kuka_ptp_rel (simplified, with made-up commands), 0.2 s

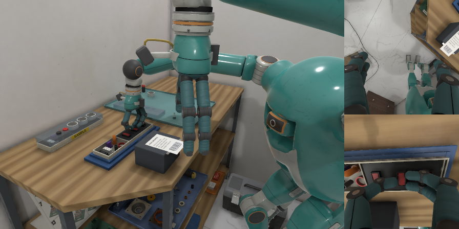R joints 114 54 -78 71 96 -86 168, 636 -179 41, 3 3 -100, -58 -81 -4, 14, tips 0 -16 129, 12 15 131, -12 15 130. L joints 155 75 -102 83 -60 103 -51, 522 263 288, 0 0 -100, 0 -100 0, 126, tips 0 75 145, 12 -74 147, -12 -74 147. Torso joints 356. Base. Camera 597 598 462, -13 -90 -42, -99 13 3

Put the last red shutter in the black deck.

R: PTP_REL {A1 0.20, A2 0.46, A3 0.16, A4 0.60, A5 0.14, A6 -0.34, A7 -0.04}
R: GRIP(14.1)
